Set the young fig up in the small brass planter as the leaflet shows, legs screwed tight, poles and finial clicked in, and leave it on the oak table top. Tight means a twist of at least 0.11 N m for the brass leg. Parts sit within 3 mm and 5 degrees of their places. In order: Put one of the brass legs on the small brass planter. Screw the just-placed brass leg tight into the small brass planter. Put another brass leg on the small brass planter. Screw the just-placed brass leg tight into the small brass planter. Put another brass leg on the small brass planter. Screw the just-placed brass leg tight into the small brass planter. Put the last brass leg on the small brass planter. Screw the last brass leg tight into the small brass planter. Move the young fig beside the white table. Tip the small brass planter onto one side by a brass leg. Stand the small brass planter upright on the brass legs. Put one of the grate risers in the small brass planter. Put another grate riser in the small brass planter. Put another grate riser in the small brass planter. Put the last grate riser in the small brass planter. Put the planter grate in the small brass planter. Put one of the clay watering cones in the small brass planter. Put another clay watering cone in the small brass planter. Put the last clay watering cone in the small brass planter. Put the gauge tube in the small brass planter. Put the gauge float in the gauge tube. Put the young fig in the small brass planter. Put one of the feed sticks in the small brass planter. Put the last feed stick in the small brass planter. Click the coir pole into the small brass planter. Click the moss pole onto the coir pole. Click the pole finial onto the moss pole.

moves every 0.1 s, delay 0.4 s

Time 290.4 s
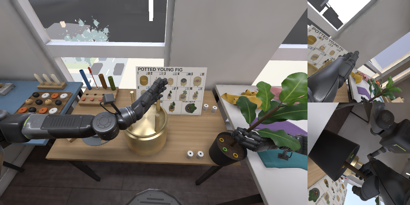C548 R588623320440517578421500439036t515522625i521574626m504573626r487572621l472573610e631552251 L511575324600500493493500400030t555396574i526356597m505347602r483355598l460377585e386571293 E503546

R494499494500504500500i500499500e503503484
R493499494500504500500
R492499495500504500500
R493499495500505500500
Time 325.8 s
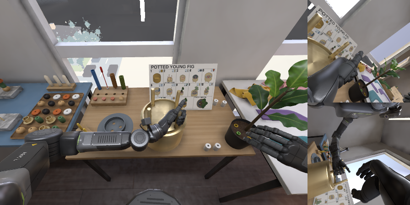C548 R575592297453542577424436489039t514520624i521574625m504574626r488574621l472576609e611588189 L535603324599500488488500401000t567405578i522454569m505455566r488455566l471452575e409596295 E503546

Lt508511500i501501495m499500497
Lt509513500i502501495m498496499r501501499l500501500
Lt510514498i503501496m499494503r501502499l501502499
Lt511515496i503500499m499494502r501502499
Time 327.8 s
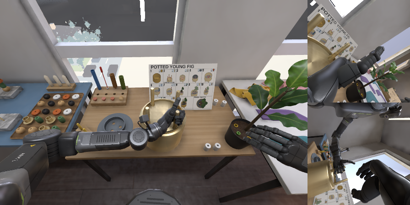C548 R575592297453542577424436489039t514520624i521574625m504574626r488574621l472576609e611588189 L533599326599493488488494401000t612452560i521460560m505460564r492464562l473459573e407596294 E503546

L497489503495500498500i498496503m501500498
L498492502495500499500i499496503m501501497l501501499
L498493502496500500500i500497502m501502497
L499494501i502497500m500502497
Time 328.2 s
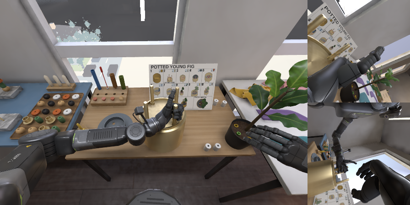C548 R575592297453542577424435489039t514520624i521574625m504574626r488574621l472576609e611588189 L531593328598484489487486402000t612452560i521458563m505459565r493464563l473458573e406596293 E503546

L499496500i503498499m499501499
Li503498498m499500502
Li503498497m499499502
Li501498498m500499502
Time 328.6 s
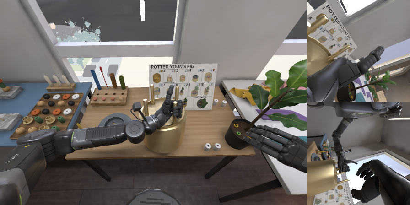C548 R575592297453542577424435489039t514520624i521574625m504574626r488574621l472576609e611588189 L530590329598481489486483402000t612452560i519458565m506460563r493464563l473458573e405595293 E503546

Li499497498r500501499e500488509
Li498497500m500499501e499481514
Li498496501m500499501e500474518
Li498496502e501470520
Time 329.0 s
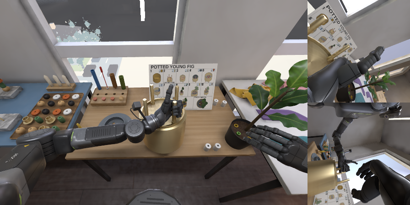C548 R575592297453542577424435489039t514520624i521574625m504574626r488574621l472576609e611588189 L530590330598481489486483403000t612452560i522459563m505461563r494465563l474458573e405595293 E503546

Li499496503m499499501e502468520
Li501496502e503467520
R501498499 L500498501498499501500i503496502m499499500e504472517
R505497497 L500497501i503496500m500499499
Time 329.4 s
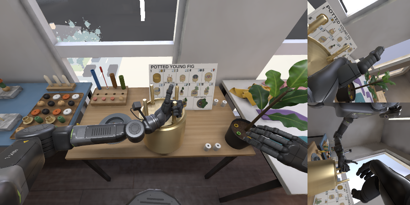C548 R575592297453542577424435489039t514520624i521574625m504574626r488574621l472576609e611588189 L530590329598481489486483403000t612452560i520458563m506460564r493465563l474459573e405591297 E503546

R510496494 L501496501498498502500i503497499m501500498
R514496492 L502496501498497502500i502497498m502501498r500500498l501501499
R517495491 L504495502498496501500i501498498m502501498
R518494491 L505494503498494501500i499498498
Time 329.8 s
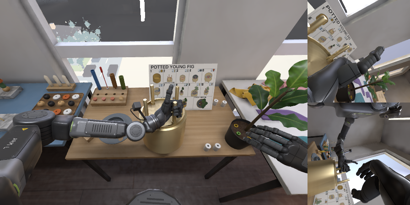C548 R576592296453542577424436489039t514520624i521574625m504574626r488574621l472576609e611588189 L530590330597480490486483402000t612452560i520458565m505459565r493465563l474458573e406580303 E503546

R517494492 L507493504499493501500i498498499m500501500
R513496493 L508493504499492501500i498498500m498500502r500501500
R507497495 L508495505499490501500i498498501m497499503
R502498498 L509496505499489501500i499498502m498499502
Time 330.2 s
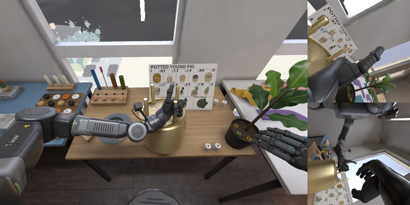C548 R582590293453542577424436489039t514520624i521574625m504574626r488574621l472576609e610587187 L531589331598480494491482402000t612452560i522458563m507460563r493465562l474459573e409580305 E503546

L510497506499488500500i501498502m500499500
L511496507499486500500i503497502m501500499
L512496507499485500500
L513496507499485500500i503496501m501500499e534508504
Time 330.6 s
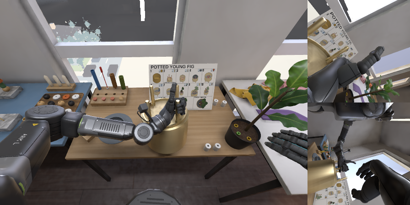C548 R587589291453542577424435489039t514520624i521574625m504574626r488574621l472576609e609586186 L534588333597479507503483402000t612452560i519458563m505460565r493465562l474459573e415582307 E503546

L513496507500484500500i502497500m501499499e535508502
L513496507499484500500i501497498m501499499e537509499
L513495507499484500500i500498497e537510497
L513496508498484500500i498498497e538509496
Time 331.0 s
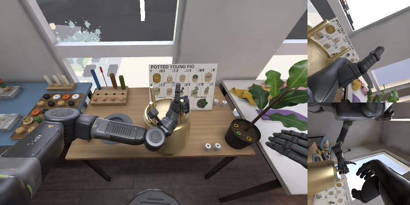C548 R587589291453542577424435489039t514520624i521574625m504574626r488574621l472576609e610586186 L539588337594477525521483404000t612452560i521458565m505460564r493465562l474459573e427587307 E503546

L513496509498484500500i498499498m499500501
L513495510498484500500i498499499m498500502r501501499
L513496510498484500500i499499501m497500502
L512496509497484500500i500498502r501502498
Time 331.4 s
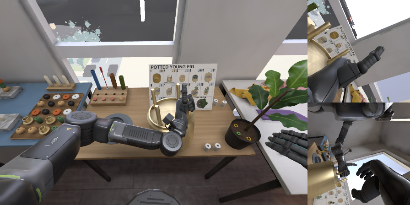C548 R587589291453542577424436489039t514520624i521574625m504574626r488574621l472576609e609586186 L544587341586475544541485410000t612452560i522458563m506459563r493465562l474459573e441591306 E503546

L511496508497485500500i502497503m500500501r501502498e537499492
L509496507498487500500i503496503m501500500r502502498l500500499
L508497507498488501500m501500499
L507497506497489500500i503495501m501500499l500501499
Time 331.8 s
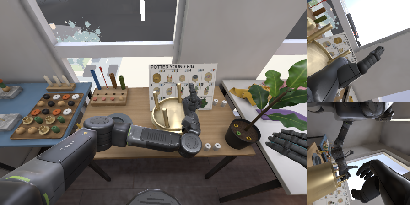C548 R587589291453542577424435489039t514520624i521574625m504574626r488574621l472576609e609586186 L548587345576474560558484420000t612452560i519459562m504460565r494466562l474459573e452593304 E503546

L506496505497490500500
L505497504497492499500
L504499503497494499500
L503500502497495499500
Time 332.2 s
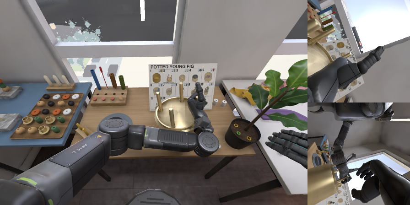C548 R587589291453542577424435489039t514520624i521574625m504574626r488574621l472576609e609586186 L552587350562474574573484434000t612452560i521458565m505460564r495468561l474459572e467593299 E503546

L502500502497496499500i497501498
L501500501497497499500i497502496e511494498
L500499501i497502496
Li497499497m500499499
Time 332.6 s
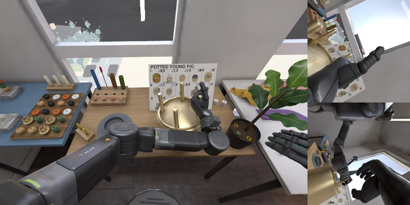C548 R587589291453542577424435489039t514520624i521574625m504574626r488574621l472576609e609586186 L553587352554474580579485441000t612452560i523457565m506460564r495468561l474459572e473593297 E503546

L498499502497499499500i499496499m500498499
L498499501i501495502m500497499r501501499
hold
Li503496503m500499500
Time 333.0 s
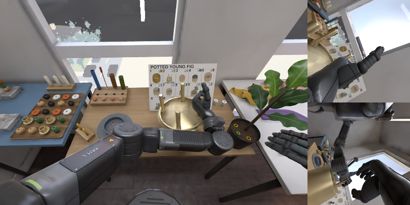C548 R586589291453542577424435489039t514520624i521574625m504574626r488574621l472576609e609586186 L554588352552475582581484444000t612452560i519461561m505461564r495468560l474459572e475591297 E503546

Li503496503
Li503495502m500500501
hold
L497498501498500497500i500495501
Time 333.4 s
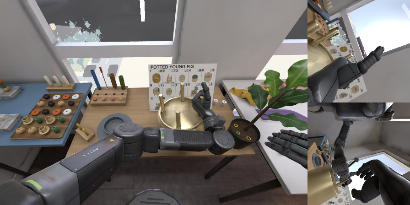C548 R586589291453542577424435489039t514520624i521574625m504574626r488574621l472576609e609586186 L554588352551476582582484445000t612452560i519460563m505460564r496469560l474459572e475591296 E503546

L495496502i499495501m499499499
L492495503497499496500e496505499
L489494504497499495500e495508498
L485492505497499493500e492506499
L481490507497498491500e489503502
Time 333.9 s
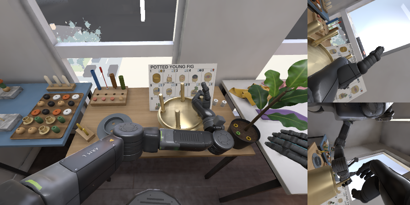C548 R586589291453542577424435489039t514520624i521574625m504574626r488574621l472576609e609586186 L553587353551475582582484445000t612452560i521459564m505460564r496469560l474459572e474591297 E503546

L476489509496499490500e484502506
L471489510496501489500e476503509
L468490510496502489500e471500511
L466493509497502488500e469500511
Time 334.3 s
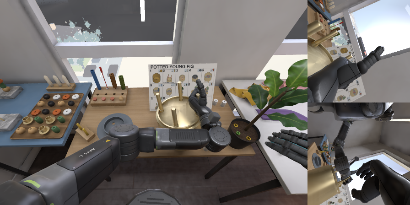C548 R586589291453542577424435489039t514520624i521574625m504574626r488574621l472576609e609586186 L548585355548473584581478446000t612452560i521458565m505460564r496469560l474459572e470594297 E503546

L465495508498503488500e468503507
L465497508498503489500e467509501
L464499507499502489500i500500497m501500500
L464501505500502488500i499501495
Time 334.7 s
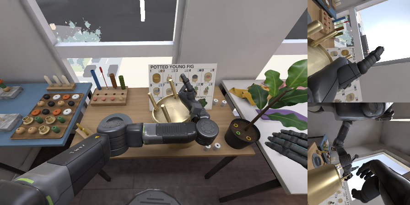C548 R587589291453542577424435489039t514520624i521574625m504574626r488574621l472576609e609586186 L535580358546469583576465445000t612452560i521458565m505460564r496469560l474459572e459594302 E503546

L464502503501502489500i499500495m501500499
L463504502502502489500i499499496l501501500
L464505501503502489500i500497498m500499499r501501499e466507493
L464507499504502489500i500496500m499498499r502502498e466506492
